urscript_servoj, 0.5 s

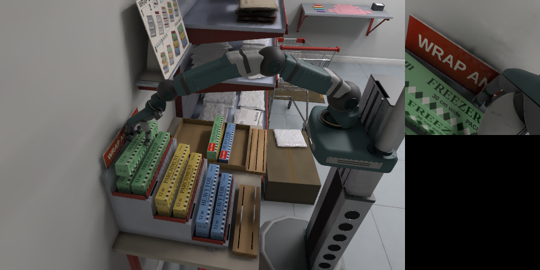R joints -16 57 53 30 20, 800 245 1179, 1 22 -98, 100 1 1, 27, tips 15 16 124, 16 73 126, 6 44 63. Torso joints 829. Base. Camera 407 986 1845, 15 -77 -62, -98 -19 -1
servoj([-0.2869, 0.9974, 0.9273, 0.5283, 0.3517])
rq_move(183)
set_thumb([0.015, 0.016, 0.124])
set_index([0.016, 0.073, 0.126])
set_middle([0.006, 0.044, 0.063])
set_torso([0.829])
set_base([0.000, 0.000, 0.0000])

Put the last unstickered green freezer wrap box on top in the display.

servoj([-0.2924, 1.0216, 0.9346, 0.4960, 0.3613])
rq_move(224)
set_thumb([0.015, 0.030, 0.122])
set_index([0.016, 0.059, 0.122])
set_middle([0.006, 0.045, 0.063])
set_base([0.000, 0.000, 0.0002])
